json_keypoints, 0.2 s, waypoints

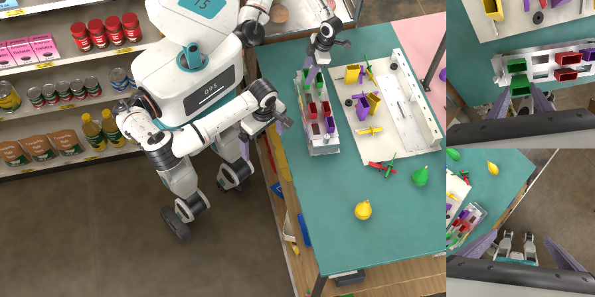R 373 14 367, 0 0 -100, 0 -100 0, 128. L 156 444 124, -14 -22 -97, 83 -56 1, 51. Base. Camera 964 -540 1728, -42 29 -86, 64 76 -6
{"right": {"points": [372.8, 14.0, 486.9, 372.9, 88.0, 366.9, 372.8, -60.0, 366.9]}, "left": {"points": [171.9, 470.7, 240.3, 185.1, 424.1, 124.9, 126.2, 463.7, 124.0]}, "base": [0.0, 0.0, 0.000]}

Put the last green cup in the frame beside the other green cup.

{"left": {"points": [171.8, 470.4, 218.2, 183.3, 425.4, 102.7, 128.1, 462.5, 101.8]}}
